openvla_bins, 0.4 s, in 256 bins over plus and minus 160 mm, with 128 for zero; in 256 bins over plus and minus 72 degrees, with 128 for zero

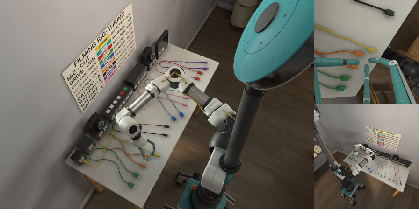R -42 296 1363, 32 65 69, 81 19 -56, 24, tips 0 -29 167, 11 6 200, -11 7 199. Base. Camera 1367, 0 -53 -85

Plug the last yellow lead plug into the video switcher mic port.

136 120 159 128 125 125 35 128 128 128 128 128 128 128 128 128 128 128 128
